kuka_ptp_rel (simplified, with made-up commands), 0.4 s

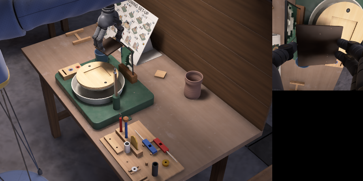R joints 102 21 -112 107 -70 7 -14, 691 -16 1039, -3 -1 -100, -99 -16 3, 85, tips 0 -55 177, 15 52 178, -15 52 178. Torso joints 844. Base. Camera -58 -1430 2106, 41 64 -65, 84 -54 0

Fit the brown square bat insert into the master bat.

PTP_REL {A1 -4.56, A2 2.90, A3 -2.07, A4 7.85, A5 2.59, A6 -9.02, A7 9.90}
GRIP(70.0)
SET_torso({t1 -1.6})
